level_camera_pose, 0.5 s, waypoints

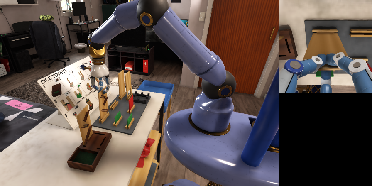R -198 403 747, -4 100 2, 74 1 68, 2, tips 0 -5 146, 6 4 146, -12 8 146. Base. Camera 594, 0 49 87, 100 0 0
R451601437496600502574501568002t500500500i500500500m500500500 B500500500

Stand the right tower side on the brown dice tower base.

R451592436496600502567501575012t500518488i480487484m522486484
